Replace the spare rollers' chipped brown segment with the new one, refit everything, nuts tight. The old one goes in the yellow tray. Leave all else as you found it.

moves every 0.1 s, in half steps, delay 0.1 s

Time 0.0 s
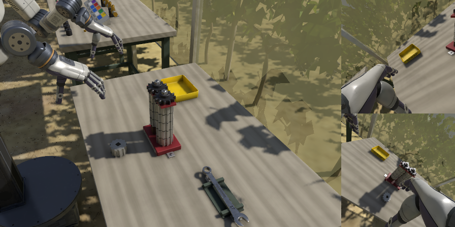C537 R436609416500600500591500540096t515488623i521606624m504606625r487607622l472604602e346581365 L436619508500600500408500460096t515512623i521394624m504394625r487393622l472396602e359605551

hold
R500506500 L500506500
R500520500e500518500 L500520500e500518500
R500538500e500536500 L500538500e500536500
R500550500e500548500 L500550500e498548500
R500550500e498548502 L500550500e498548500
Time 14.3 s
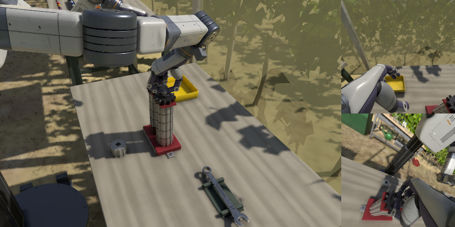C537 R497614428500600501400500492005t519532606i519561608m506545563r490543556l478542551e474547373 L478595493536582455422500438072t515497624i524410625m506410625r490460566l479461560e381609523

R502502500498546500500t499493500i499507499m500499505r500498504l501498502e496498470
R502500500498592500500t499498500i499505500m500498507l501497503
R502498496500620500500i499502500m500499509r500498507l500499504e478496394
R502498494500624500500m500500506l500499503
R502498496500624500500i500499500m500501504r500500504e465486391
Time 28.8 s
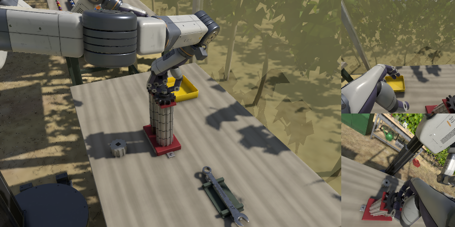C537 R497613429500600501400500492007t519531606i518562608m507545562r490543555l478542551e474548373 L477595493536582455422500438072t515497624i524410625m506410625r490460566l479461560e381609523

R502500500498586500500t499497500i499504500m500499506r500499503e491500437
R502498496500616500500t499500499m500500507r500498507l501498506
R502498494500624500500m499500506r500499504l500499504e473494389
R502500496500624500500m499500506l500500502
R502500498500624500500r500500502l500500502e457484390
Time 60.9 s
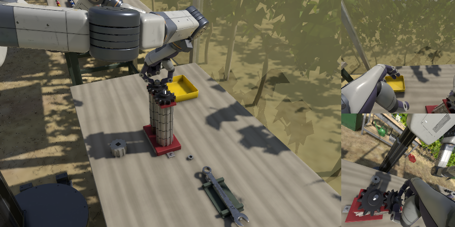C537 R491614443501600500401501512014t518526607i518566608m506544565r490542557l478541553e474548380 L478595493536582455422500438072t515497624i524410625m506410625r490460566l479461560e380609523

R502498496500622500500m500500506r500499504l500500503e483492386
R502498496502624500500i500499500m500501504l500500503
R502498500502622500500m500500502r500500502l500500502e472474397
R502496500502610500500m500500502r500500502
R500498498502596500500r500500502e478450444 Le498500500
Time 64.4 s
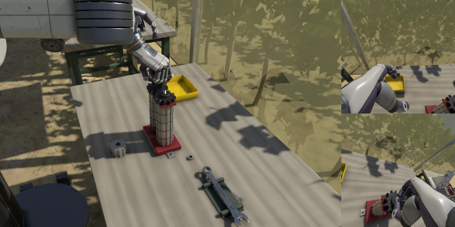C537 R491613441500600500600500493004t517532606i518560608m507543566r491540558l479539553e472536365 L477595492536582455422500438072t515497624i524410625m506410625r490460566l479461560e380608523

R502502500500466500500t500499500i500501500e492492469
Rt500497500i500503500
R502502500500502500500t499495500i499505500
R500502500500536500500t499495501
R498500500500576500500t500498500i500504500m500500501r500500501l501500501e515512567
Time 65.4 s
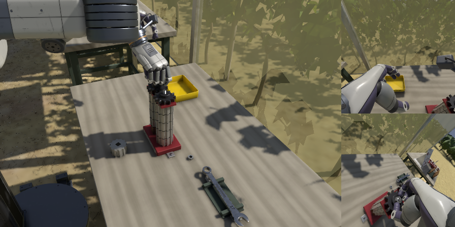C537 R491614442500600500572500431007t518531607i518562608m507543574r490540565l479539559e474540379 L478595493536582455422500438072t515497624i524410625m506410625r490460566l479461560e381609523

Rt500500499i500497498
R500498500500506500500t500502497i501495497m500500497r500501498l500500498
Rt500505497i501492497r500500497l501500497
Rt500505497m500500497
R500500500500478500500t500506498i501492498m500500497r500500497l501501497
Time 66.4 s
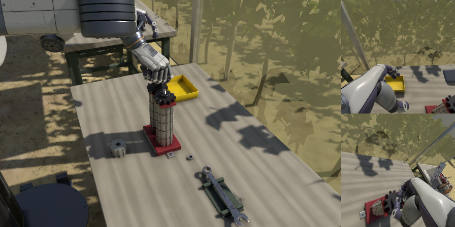C537 R491614441500600500596500471004t518532606i519560608m507543567r490541560l479540554e473536374 L477595492536582455422500438072t515497624i524410625m506410625r490460566l479461560e380608523

R504502502500378500500
R504502502500378500500m500500497r500501498l500501498e470484403
R502502502502388500500
R502502502502406500500e481470462
R502502502500422500500m500501499r500501499l500501499
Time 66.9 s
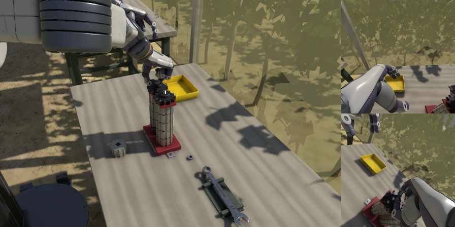C537 R491614442500600500575500566004t518532606i519560608m507544564r490542557l478541551e468532351 L477595492536582455422500438072t515497624i524410625m506410625r490460566l479461560e380609523

R500502502500430500500e495448512
R500502502500438500500
R502502502500448500500e501484512
R502502502500454500500e503532490
R502502502502454500500
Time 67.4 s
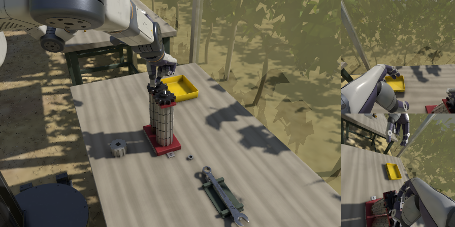C537 R491614442500600499527501596005t518532606i519560608m507544563r490543556l478542551e466524350 L477595493536582455422500438072t515497624i524410625m506410625r490460566l479461560e380609523

R502502502502454500500e502572476
R502502504500444500500e503584484
R500502504498426500500e508598501 Le500502500
R500502504500412500500e512596525
R500502504500398502500
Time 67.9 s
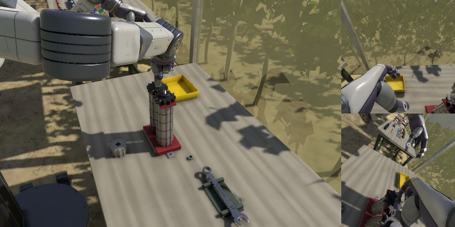C537 R491614442501600499481501598005t519532606i519560608m507544563r490543556l478542551e467540347 L477595492536582455422500438072t515497624i524410625m506410625r490460566l479461560e380609523

R500502504500386502500
R498502504500378502500
R498502502500376500500e523514612
R498502502500376500500e519496618
R498502502498382500500t500505498i501493497
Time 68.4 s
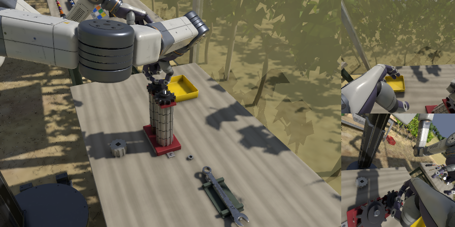C537 R491614443501600501404500529005t519532606i519560608m507544563r490543556l478542551e473550372 L478595492536582455422500438072t515497624i524410625m506410625r490460566l479461560e380608523

R498502502496416502500t500502499i500497499e504490581
R500502500496460502500t500499500i500501500
R500502500498488500500t500496501i500503500
R500502500498502500500t499494501i500505500
R502500498498542500500t498494502i499506500m500499505r500498503l500499501
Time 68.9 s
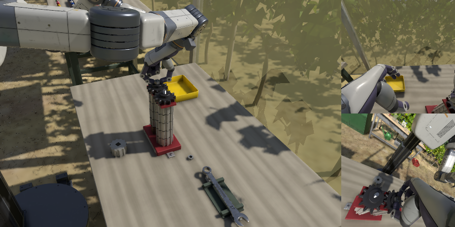C537 R491614443500600501400500492008t519530607i519562608m507544563r490543556l478542551e474549382 L478595492536582455422500438072t515497624i524410625m506410625r490460566l479461560e380608523

R504500498500588500500t499498500m500498507r500498506l501498505e494502419
R502500496500618500500t499500499i499502499m500499509r500498506l501498504
R502498496500624500500r500500503l501498506e483492384
R502498496500626500500m500501504r500500502
R502498498502622500500r500500502l500500504
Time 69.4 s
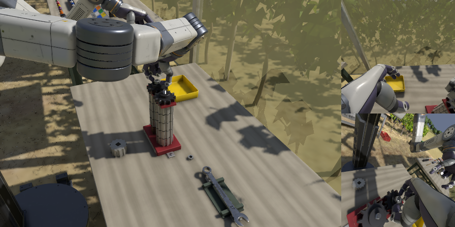C537 R491614443501600499425501566013t518527606i517567607m507543572r490540562l479539556e472549365 L478595492536582455422500438072t515497624i524410625m506410625r490460566l479461560e380609523

R500498498502610500500l500500502e471472411
R500498498502598500500r500500502e479454440
R500498498500586500500m500500501r500500502
R498500500502576500500
R498500500502566500500e493454489
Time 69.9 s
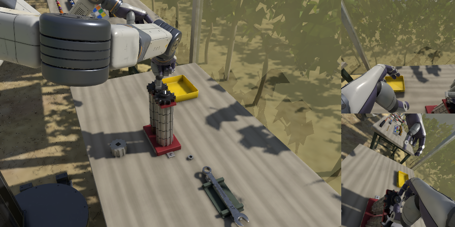C537 R492614442500600499501501600013t518527606i517567607m507544574r490540565l479539559e467541346 L478595492536582455422500438072t515497624i524410625m506410625r490460566l479461560e380608523

R500500500500562500500
R500500498500562500500
R498500500500566500500e502492504
R500500498500570500500
R500498500500572500500
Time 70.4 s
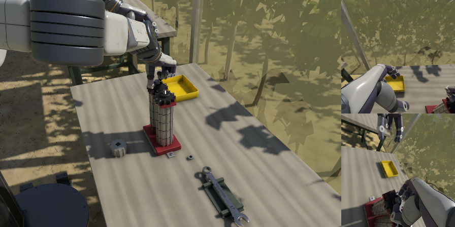C537 R491614442500600499553501585013t518527606i517567607m507544574r490540566l479539559e466534345 L478595492536582455422500438072t515497624i524410625m506410625r490460566l479461560e380609523

R502500500500584500500
R500500500500600498500e522520550
R500500500500614498500
R498498500500620500500e530512597
R498500500500622500500
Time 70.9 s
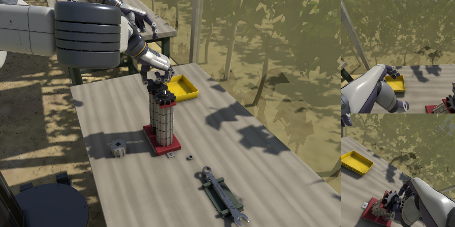C537 R491614441500600501600500509013t518527606i517567607m507544574r490540566l479539559e471540359 L478595492536582455422500438072t515497624i524410625m506410625r490460566l479461560e381609523

R498500502498622500500e523518610
R496502502498622502500t500505500i500496500
R496502502498622502500e508510601
R496502502498600502500i501496500e504492581
R498498502498554502500t500501500i501495500
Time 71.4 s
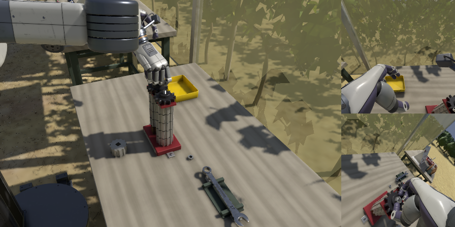C537 R491614442501600501562500422007t518531606i518563607m507544574r490540566l479539559e474543382 L478595493536582455422500438072t515497624i524410625m506410625r490460566l479461560e380609523

R498498500498518502500t500497500
Rt500498500i500499500
Rt500501498i500498498m500500498r500500499l500500499
Rt500506497i500496497m500500497r500500497l501500497
Rt501507497i501494497m500500497
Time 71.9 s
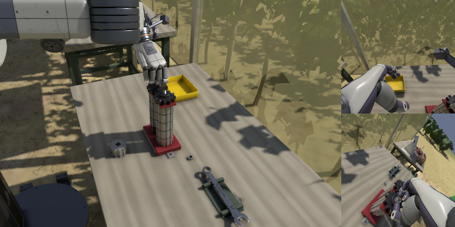C537 R490614441500600500555500417007t518530606i518561607m507544573r490540565l478539559e474542384 L478595492536582455422500438072t515497624i524410625m506410625r490460566l479461560e380609523

R500500500500478500500m500500497r500500497
R502500498502434500500t500506498i501493497m500500497r500500497l501501498e499478458
R504500498502398500500i501492497m500500497l501501498
R504500498500382500500m500500497r500500497l500500498e493468413
R504502498500378500500t501506498m500500497r500500497l500500498
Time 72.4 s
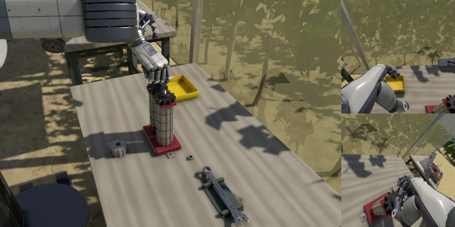C537 R491614441500600500592500462004t517532606i518561607m507544568r491540560l479540554e473538373 L477595492536582455422500438072t515497624i524410625m506410625r490460566l479461560e381609523

R504502500500378500500m500500497l500500498e480476398
R504502500500378500500
R504502502500380500500m500500497r499501498l500501498e471482409
R504502502502386500500
R502502502502406500500e481470462
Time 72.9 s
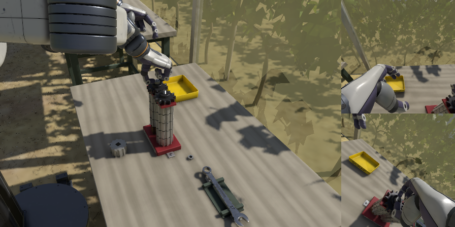C537 R491613442499600499585501552004t518532606i518560607m507544564r490541557l479540552e469534354 L477595492536582455422500438072t515497624i524410625m506410625r490460566l479461560e380609523

R502504502502422500500m500501499r500502499l500501499e489458489
R502504502500430500500
R502502502500440500500
R502502502500448500500e500494502
R502502502500452500500
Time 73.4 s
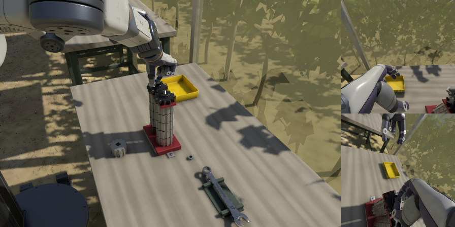C537 R491613442500600499535501594005t518532606i518560607m507545563r490543556l478541551e466524350 L477595493536582455422500438072t515497624i524410625m506410625r490460566l479461560e380609523

R502502502502452500500e502560478
R502502502500450500500e502572478
R502502502500438500500e505586490
R502502502500422500500e509586511 Le500500498
R502502502500410500500
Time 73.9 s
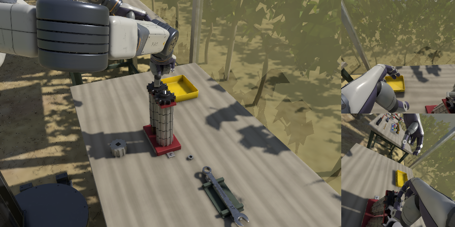C537 R491613442501600499486501599005t519532606i518560607m507545563r490543556l478541551e467541347 L477595492536582455422500438072t515497624i524410625m506410625r490460566l479461560e380609523

R500502504500396502500
R500502504500384502500e527530588
R498502504500378502500
R498502502500376500500e523508614
R498502502500374500500
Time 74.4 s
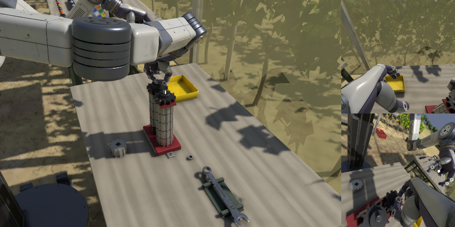C537 R491613443501600500416500554005t519532606i518560607m507545563r490543556l478541551e472548363 L477595492536582455422500438072t515497624i524410625m506410625r490460566l479461560e380609522

R498502502498386502500t499505498i501495498
R500502502496428502500t500501499i501498499
R500502500498468500500t500499500i500501500
R500502500498490500500t500496501i499503500
R500502500498506500500t499494501i499505500e500494500
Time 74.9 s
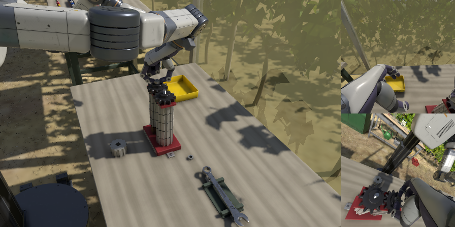C537 R491613443500600501400500493006t519532606i518561608m507545563r490543556l478541551e474549382 L478595493536582455422500438072t515497624i524410625m506410625r490460566l479461560e380609522

R502502500498552500500e501496464
R504500498498596500500t500498500m500499503r500499502l500499501
R502500496500620500500t500500499m500499507r500499504l500499503e489498389
R502498496502624500500t499501499i500501500m500499509r500497505l501498507
R502498496502626500500r500499506
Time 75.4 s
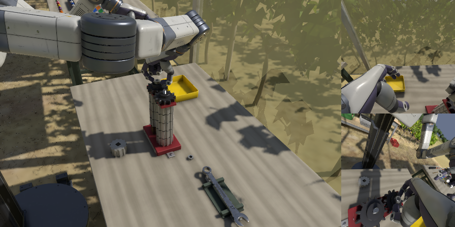C537 R491614443501600499414501552013t518527606i517566608m507543567r490541559l478540553e473549370 L478595492536582455422500438072t515497624i524410625m506410625r490460566l479461560e380609522

R500498498502622500500t499500500m499500505l500499503e470478395
R500498500502608500500r500501503l500500502
R500498498502594500500r500500502l500500502e480450446 Le502498500
R500500498500582500500r500500502
R500498498500572500500
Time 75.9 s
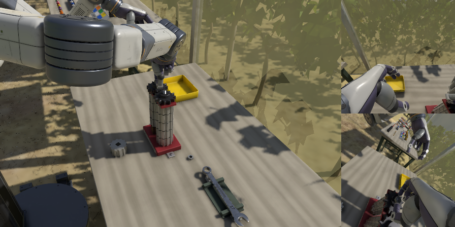C537 R492614442500600499490501600013t517527606i517567608m506543574r490541565l478539559e467542348 L478595492536582455422500438072t515497624i524410625m506410625r490460566l479461560e380609522

R498500500502564500500
R500500500502558500500e498452506
R498500498500556500500
R498500498500560500500
R500500500500566500500
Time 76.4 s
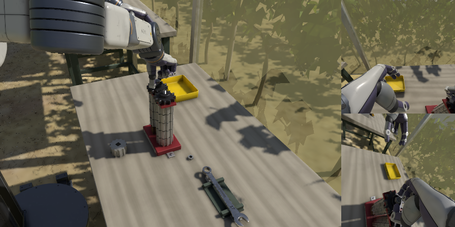C537 R491614442500600499542501591013t517527606i517567608m506543574r490541566l479539559e466531347 L478595493536582455422500438072t515497624i524410625m506410625r490460566l479461560e380609522

R502500500500570500500
R502498500500580500500e514522527
R500500500500600500500
R500498500500616498500e528518574
R498500500500622498500e530516599
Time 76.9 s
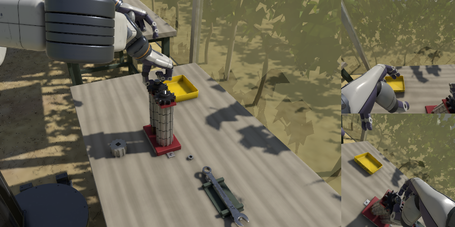C537 R491614441499600500591501542013t517527606i517567608m506543574r490541566l479539559e468535351 L478595492536582455422500438072t515497624i524410625m506410625r490460566l479461560e380608522

R498500500500622500500
R498500502500624500500e522520608
R496502500498624502500t500505500i500495500
R496500502498624502500e508522599
R496502502498602502500e504504579
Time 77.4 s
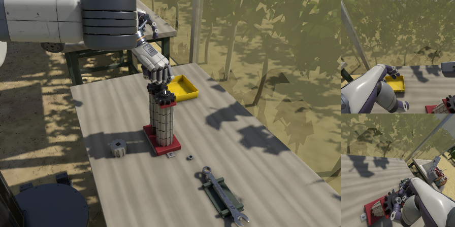C537 R491613441500600501582500442010t517529606i517565608m506543574r490541566l479539559e474541374 L478595492536582455422500438072t515497624i524410625m506410625r490460566l479461560e380609522

R498500502498558502500t500498500i501495500
R498500500498520502500i501495500
Rt500498500i500499500
Rt500503499i500497498m500500499r500500499l500500499
Rt501507497i501495496m500500497r500500497l501500497
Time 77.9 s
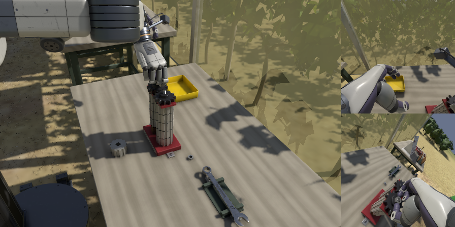C537 R490614441500600500555500417008t517529606i518561608m506543574r490541566l479539559e474542385 L478595492536582455422500438072t515497624i524410625m506410625r490460566l479461560e380608522

R500500502t501507497i501494496
R500500500500486500500t501504498i501495497m500500497r500500497
R502500500502444500500t501504498i501494497m500500497r500500497l501501498e499480468
R504500500502404500500m500500497l501500498 Le502502502
R504498498500382500500t500506498i501491497m500500497r500500497l500500498
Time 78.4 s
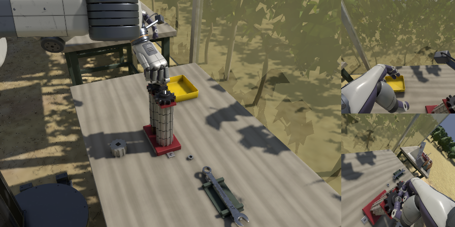C537 R490614442500600500574500432004t518532605i518561607m506543569r490541561l479540556e474540382 L477596493536582455422500438072t515497624i524410625m506410625r490460566l479461560e380609522

R504498498500378500500m500500497l500500498
R504500500500378498500m500500497r500501497l500500498e482484398
R504502500500380500500
R502502500500378500500t500507497i502492496m500501498l500501498e470484401
R502502500502384500500m500501498r499501498
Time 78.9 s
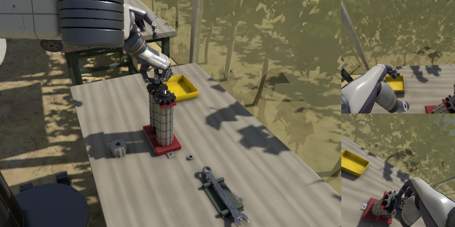C537 R491613442500600499592501540004t518532606i518560608m506544565r491541558l479540552e469533355 L477595492536582455422500438072t515497624i524410625m506410625r490460566l479461560e380608523

R502502500502402500500e478476452
R502502502502420500500e487460483
R500502502500428500500m500501499r500501499l500501499
R502502502500438500500
R502502502500446500500e499482508
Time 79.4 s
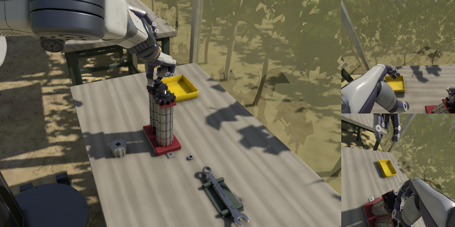C537 R491613442500600499548500588005t517532606i519560608m506545563r490542556l478541551e466526349 L478595492536582455422500438072t515497624i524410625m506410625r490460566l479461560e380609523

R502502502500452500500e502524494
R502502502500452500500
R502502502500452500500e502566478
R502502502500444500500e503584484
R502502502500428500500e508592499
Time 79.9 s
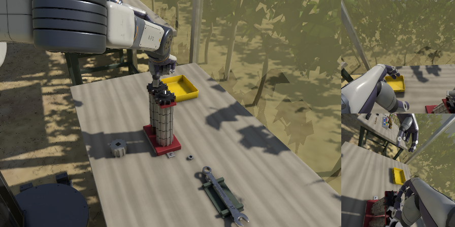C537 R491613442500600500508500600005t518532606i519560608m506545563r490543556l478541551e466531348 L477595492536582455422500438072t515497624i524410625m506410625r490460566l479461560e380609523

R502502502500414500500
R502502502500400502500
R500502504500386502500
R500502504500380502500e526522600
R498502502500376500500
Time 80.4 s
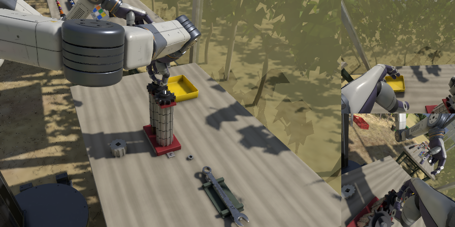C537 R491613442501600500433500574005t518532606i519560608m506545563r490543556l478541551e470547356 L477595492536582455422500438072t515497624i524410625m506410625r490460566l479461560e380609523

R498502502498376500500e517504616
R498502502498380500500t500506497i501493496
R500500502498414502500t500502499i500497499
R500500500498456502500t500499500i500501500
Rt500497501i500503500
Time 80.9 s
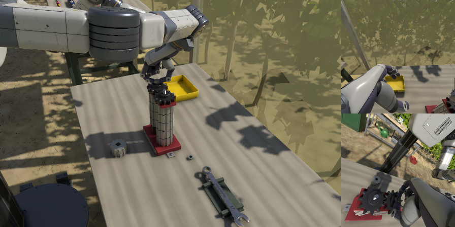C537 R491613443500600501400500493006t519532606i519561608m506545563r490543556l478541551e474549382 L478595493536582455422500438072t515497624i524410625m506410625r490460566l479461560e380609523

Rt499495501i500505500
R502502500498538500500t499494500i499506500m500499504r500500503l500499503e500496474
R502502500498586500500t499497499m500498507r500499503
R504500496498616500500i499502499m500498507r500498507l501498506e490496395
R502498494500624500500m500500507r500499504l500499503
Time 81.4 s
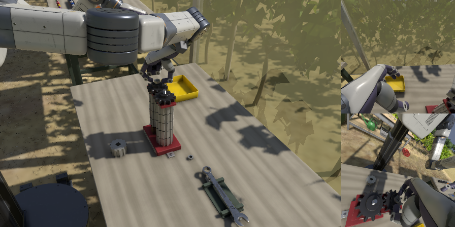C537 R491614443500600500407500538014t518526606i518567608m506543569r490541559l478540554e473548371 L478595493536582455422500438072t515497624i524410625m506410625r490460566l479461560e380609523

R502498496500624500500t500501500m500500505e477486386
R500498498500622500500i500499500r500500502l500500502
R500498498502612500500m500500502e473468414
R500498498502598500500r500500502
R500500498502586500500r500500502l501500502e483448463
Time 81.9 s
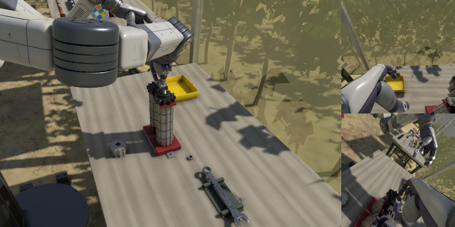C537 R492614442500600499472501596013t518527606i518567608m506543574r490541563l478539557e469544351 L478595493536582455422500438072t515497624i524410625m506410625r490460566l479461560e380609523

R500500498502576500500r500500502
R500498498500566500500
R498498500500562500500r500499501e495474492
R498500500500560500500
R498502498500564500500
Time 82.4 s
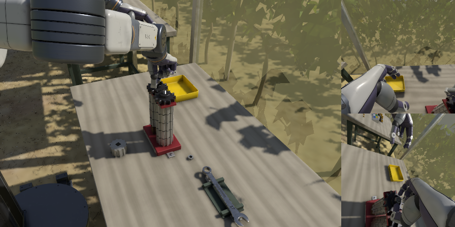C537 R491613442500600499531501595012t518527606i518566608m506543574r490540566l479539559e466533346 L478595493536582455422500438072t515497624i524410625m506410625r490460566l479461560e381609523

R500502498500568500500
R502500500500572500500
R504498500500580498500
R500498500500596498500
R498500500500612498500e529520570
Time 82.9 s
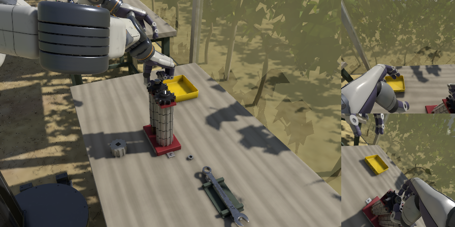C537 R491614441500600499581501559012t518527606i518566608m506543574r490540566l479539559e467537347 L478595492536582455422500438072t515497624i524410625m506410625r490460566l479461560e380609523

R498500500500620500500
R498500502500622500500e529516609
R498500502498622500500
R496502502498624500500t500505500i500495500e516526606
R496502500498624502500e510504605
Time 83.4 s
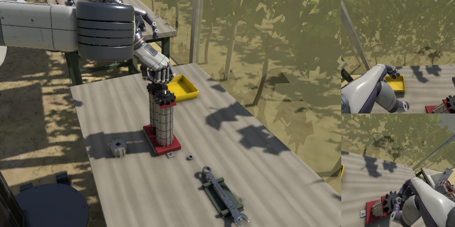C537 R491613441500600501593500462012t518527606i518566608m506543574r490540566l479539559e473543368 L478595493536582455422500438072t515497624i524410625m506410625r490460566l479461560e380608523

R496500502498606502500i500495500e505480589
R498498502498564502500t500498500i501495500
Ri501495500
Rt500500499i501497498
Rt500504498i500496497m500500497r500500498l500500498
